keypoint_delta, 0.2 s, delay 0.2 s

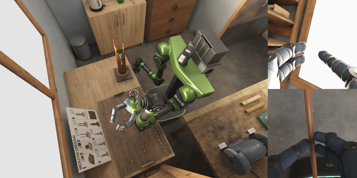R 40 1572 1045, 17 97 16, 80 -23 55, 4, tips 0 -11 145, 12 10 146, -12 9 147. L -71 559 123, -58 -33 -75, -75 -15 65, 18, tips 0 18 146, 12 -17 146, -12 -17 147. Base. Camera 1911, 0 90 45, 100 0 0

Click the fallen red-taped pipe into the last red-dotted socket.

R515496505465495531451497533t500513494i500490496m500489496 L500500500497499503503501497t500500499i500500500m500500499 B500500500
